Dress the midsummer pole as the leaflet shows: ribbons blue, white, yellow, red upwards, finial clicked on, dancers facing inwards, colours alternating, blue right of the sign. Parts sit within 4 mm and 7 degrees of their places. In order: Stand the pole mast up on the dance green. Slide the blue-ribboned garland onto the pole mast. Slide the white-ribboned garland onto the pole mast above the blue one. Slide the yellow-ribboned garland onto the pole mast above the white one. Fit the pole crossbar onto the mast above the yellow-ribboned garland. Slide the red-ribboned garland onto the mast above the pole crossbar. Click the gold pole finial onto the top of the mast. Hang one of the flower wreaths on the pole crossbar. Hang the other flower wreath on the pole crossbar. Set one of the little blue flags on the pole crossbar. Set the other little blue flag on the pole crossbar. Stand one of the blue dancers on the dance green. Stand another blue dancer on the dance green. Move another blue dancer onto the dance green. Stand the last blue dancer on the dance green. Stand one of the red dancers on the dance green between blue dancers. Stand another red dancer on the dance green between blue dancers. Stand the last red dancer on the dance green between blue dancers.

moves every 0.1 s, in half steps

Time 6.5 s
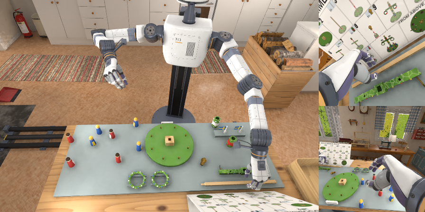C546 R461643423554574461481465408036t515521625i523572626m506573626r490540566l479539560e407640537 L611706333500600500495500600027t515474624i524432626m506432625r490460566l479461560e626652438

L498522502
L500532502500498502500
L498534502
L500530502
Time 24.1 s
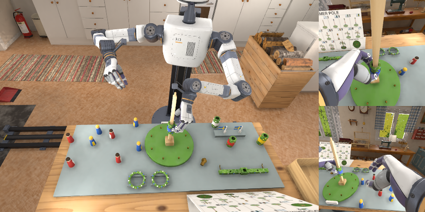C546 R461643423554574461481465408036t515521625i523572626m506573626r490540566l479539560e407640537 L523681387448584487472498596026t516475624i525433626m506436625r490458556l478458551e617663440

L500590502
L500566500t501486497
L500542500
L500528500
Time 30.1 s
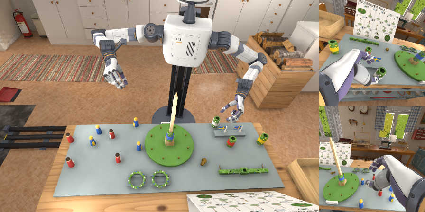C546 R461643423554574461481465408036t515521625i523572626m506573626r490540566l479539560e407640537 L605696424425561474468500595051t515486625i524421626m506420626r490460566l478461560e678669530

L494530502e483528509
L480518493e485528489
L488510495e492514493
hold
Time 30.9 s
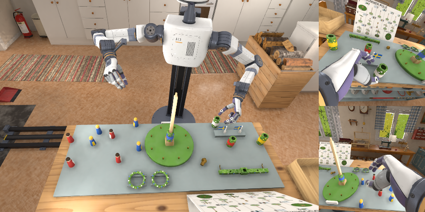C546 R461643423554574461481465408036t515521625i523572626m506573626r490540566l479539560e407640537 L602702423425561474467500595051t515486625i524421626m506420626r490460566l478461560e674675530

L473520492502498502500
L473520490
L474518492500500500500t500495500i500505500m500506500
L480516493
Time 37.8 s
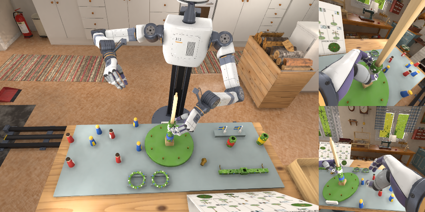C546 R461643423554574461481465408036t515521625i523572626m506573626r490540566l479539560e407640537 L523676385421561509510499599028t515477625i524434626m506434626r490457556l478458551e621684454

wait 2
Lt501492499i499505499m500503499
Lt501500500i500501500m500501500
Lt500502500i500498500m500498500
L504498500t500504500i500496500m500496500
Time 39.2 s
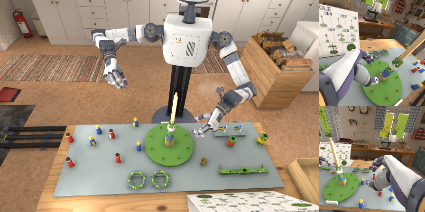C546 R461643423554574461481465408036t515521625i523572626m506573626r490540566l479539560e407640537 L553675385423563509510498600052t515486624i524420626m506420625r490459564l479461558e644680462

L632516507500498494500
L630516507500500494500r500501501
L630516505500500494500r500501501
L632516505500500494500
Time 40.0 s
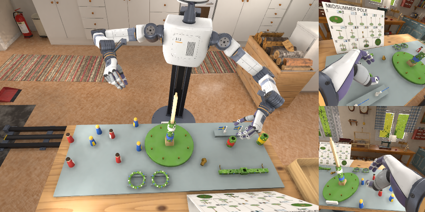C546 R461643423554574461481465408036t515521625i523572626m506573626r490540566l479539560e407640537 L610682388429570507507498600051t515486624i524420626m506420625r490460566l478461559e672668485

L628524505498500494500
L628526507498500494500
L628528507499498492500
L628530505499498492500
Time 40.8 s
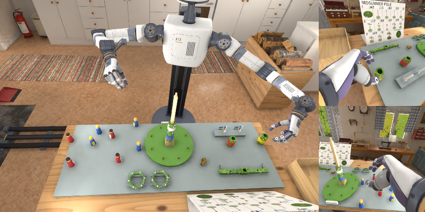C546 R461643423554574461481465408036t515521625i523572626m506573626r490540566l479539560e407640537 L661694390435576504506500600051t515486624i524420626m506420625r490460566l478461559e676664492

L518526501
L488526501
L482516501500500498500
L492506501
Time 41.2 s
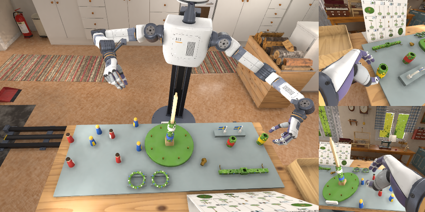C546 R461643423554574461481465408036t515521625i523572626m506573626r490540566l479539560e407640537 L662699391436577504506500600051t515486624i524420626m506420625r490460566l478461559e675666491

hold
hold
L492506499
L484514501
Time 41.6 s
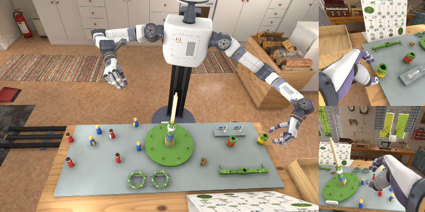C546 R461643423554574461481465408036t515521625i523572626m506573626r490540566l479539560e407640537 L661699391436577504506500600051t515486624i524420626m506420625r490460566l478461559e675666492

L476520502
L474524504e501506512
L474524502e499508510
L478524502t500495500i500505500m500505500
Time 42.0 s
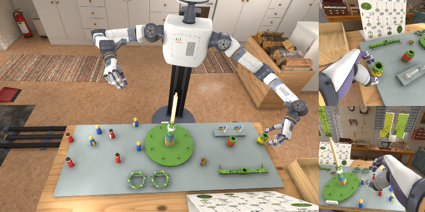C546 R461643423554574461481465408036t515521625i523572626m506573626r490540566l479539560e407640537 L656704391436577504506500600051t515486624i524420626m506420625r490460566l478461559e675668494

L484518501
L488514501i500505500m500505500
Lt500496500i500506500m500505500
Li500506500m500505500
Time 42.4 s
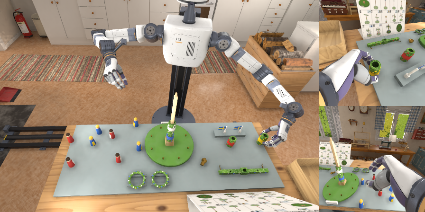C546 R461643423554574461481465408036t515521625i523572626m506573626r490540566l479539560e407640537 L653707391436577504506500600040t515481624i524426626m506426625r490460566l478461559e674670494

Lt500497500i500506500m500505500
Lt500497500i500506500m500505500
Lt500496500i500506500m500505500
Li500506500m500505500
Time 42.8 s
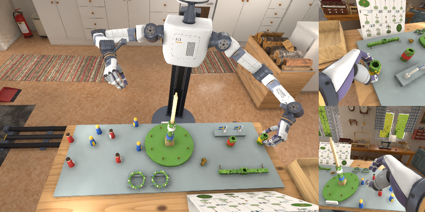C546 R461643423554574461481465408036t515521625i523572626m506573626r490540566l479539560e407640537 L653707391436577504506500600031t515478624i524433626m506432625r490460566l478461559e674670494

Lt500501500i499501499m500505500
Li499500499m500505500
Lt500496499i499504499m500501499
Lt500489498i499507499m500501499r500500498l501500499
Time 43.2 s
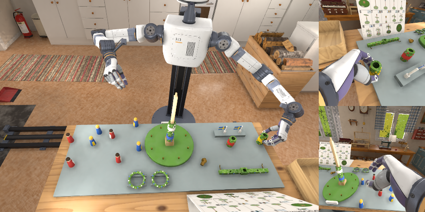C546 R461643423554574461481465408036t515521625i523572626m506573626r490540566l479539560e407640537 L653707391436577504506500600030t515480624i524434625m506436626r490460566l478461559e674670494

L500496500r500500497l501500497
L500474500m500502499
L498450500t502490499r500500497
L492442499i499507498m500503499r500500497l501500498
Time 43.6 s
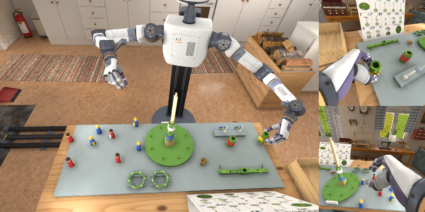C546 R461643423554574461481465408036t515521625i523572626m506573626r490540566l479539560e407640537 L653702391436577504506500600027t514477624i524435626m506436625r490460563l479461556e675668494

L480444499l501499498
L452438497t502490498i499508498r500500497l500499498
L424430495t502489498r500500497l500500498
L402424495l500500498
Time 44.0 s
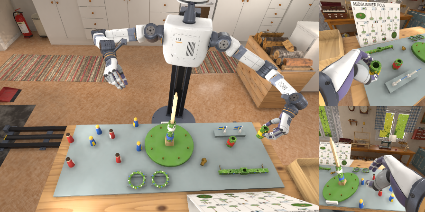C546 R461643423554574461481465408036t515521625i523572626m506573626r490540566l479539560e407640537 L644689391436577504506500600027t515477624i524435626m506436625r490460560l479460554e678663494

L392422494t502488498i499509498m500503499r500499497l500499498
L388420494500498500500t502486497m500504499
L386422494l500499499
L384420494r499499499l500499499
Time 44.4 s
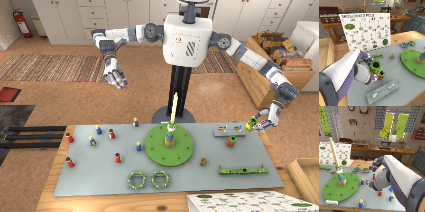C546 R461643423554575461481465408036t515521625i523572626m506573626r490540566l479539560e407640537 L620672390437577504505500600027t515477624i524435626m506436625r491459557l479459552e677658488

L386422492t502487497
L386422492
L386420494i498510497r500498499
L384420494
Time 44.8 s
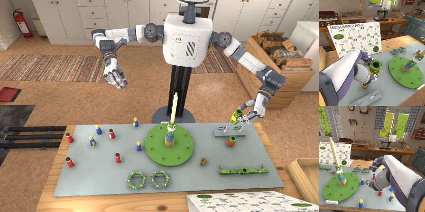C546 R461643423554575461481465408036t515521625i523572626m506573626r490540566l479539560e407640537 L596655388437577504505500600027t515477624i524435626m506436625r490458556l478458551e668659471

L386420494
L384420494
L386422494
L386422494
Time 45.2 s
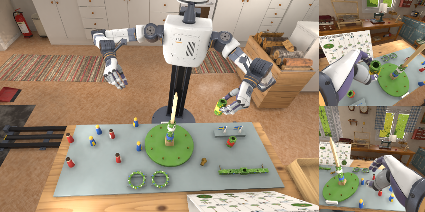C546 R461643423554575461481465408036t515521625i523572626m506573626r490540566l479539560e407640537 L571638387437577504505500600027t515477624i524435626m506436625r490457556l478458551e651655452

L386420494500500500500
L384420494
L384422494
L386422494
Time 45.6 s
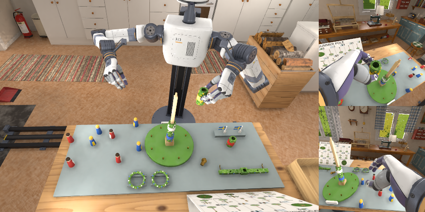C546 R461643423554575461481465408036t515521625i523572626m506573626r490540566l479539560e407640537 L547621385437577504505499600027t515477624i524435626m506436625r490457556l478458551e630644438

L388424494500500500500
L402434495
L420450496
L450480498
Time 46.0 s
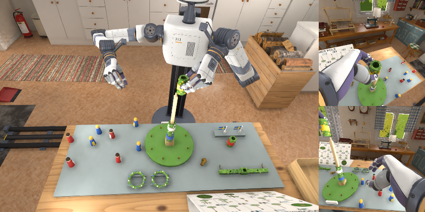C546 R461643423554574461481465408036t515521625i523572626m506573626r490540566l479539560e407640537 L526607384437578505506499600027t515477624i524435626m506436625r490457556l478458551e610630433

L478506498e490494499
L496512498
Lt503487497m500503499
hold
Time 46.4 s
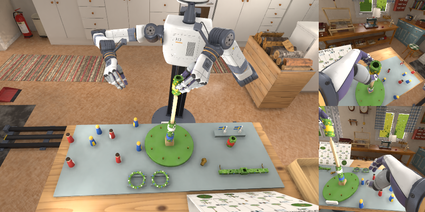C546 R462643423554574461481465408036t515521625i523572626m506573626r490540566l479539560e407640537 L523608384437577504506499600027t515477624i524435626m506436625r490457556l478458551e609629433

hold
L500508506500500498500
L501518510
L502528506498500498500
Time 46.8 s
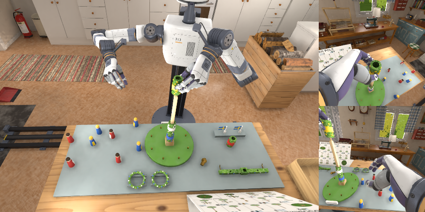C546 R461643423554574461481465408036t515521625i523572626m506573626r490540566l479539560e407640537 L523610385437578504505499600027t516477624i524435626m506436625r490457556l478458551e610631433

L500536502
L500544500
L500552500
L500572500
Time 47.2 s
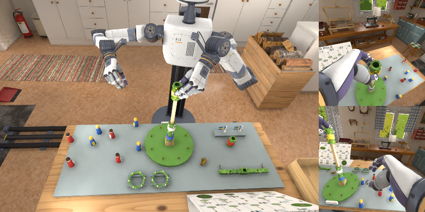C546 R461643423554574461481465408036t515521625i523572626m506573626r490540566l479539560e407640537 L523619385438578503506500600027t516477624i524435626m506436625r490457556l478458551e612637433

L500588500
L502598500
L502602500
L500600500
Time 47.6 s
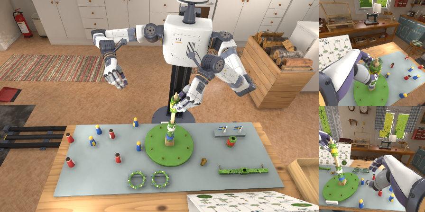C546 R461643423554574461481465408036t515521625i523572626m506573626r490540566l479539560e407640537 L523639385438578503505500600027t516477624i524435626m506436625r490457556l478458551e617651436

L500590502e523550520
L500566502e517534515
L502548500e511524511
L500532500e506514506
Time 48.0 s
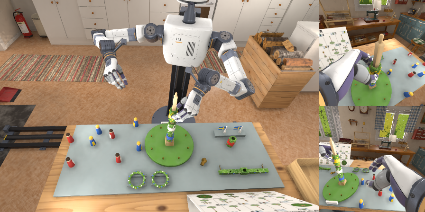C546 R461643423554574461481465408036t515521625i523572626m506573626r490540566l479539560e407640537 L523655386438578504506500600027t516477624i524435626m506436625r490457556l478458551e620659439

L500522500e504510504
L500512500
hold
hold
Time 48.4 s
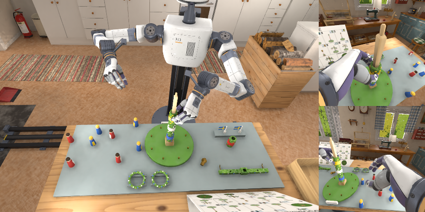C546 R461643423554574461481465408036t515521625i523572626m506573626r490540566l479539560e407640537 L523657386438578503506500600028t516478624i524434626m506436625r490457556l478458551e621661440

hold
Lt501493499i499505499m500501500
Lt501500500i500501500m500501500
Lt500502500i500498500m500498500
L504500500t500504500i500496500m500496500
L520490499t500509500i500486499m500486500r500501502l500501501
L538480497t499509500i500487499m500487500r500503503l500500503
L549482493t499504500i500491499r500501505l500501503
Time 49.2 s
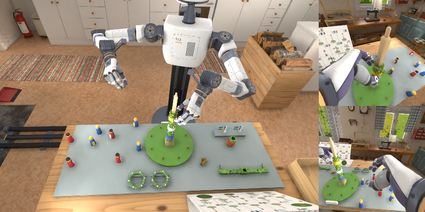C546 R461643423554574461481465408036t515521625i523572626m506573626r490540566l479539560e407640537 L527656385438578503505500600047t516486625i524423626m506425625r490458557l478459552e624660441

L555494490500498500500t499497500i500501500m500499500r500501503l501502506
L570516479502498498500t500495500m500502500r500499505
L587534466502498498500r500501505l500500503
L603548457502496498500r500501505l500500502
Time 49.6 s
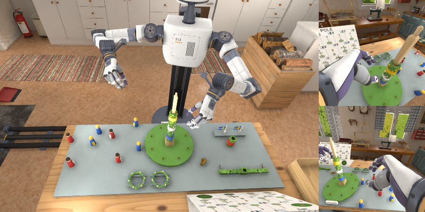C546 R461643423554574461481465408036t515521625i523572626m506573626r490540566l479539560e407640537 L542658381439579503504499600044t515483625i524424626m506424625r490459563l479461558e634661445

L609554456500496498500
L614556454500496496500e563506539
L612556454500496496500e556500536
L612556454500496496500l500500501
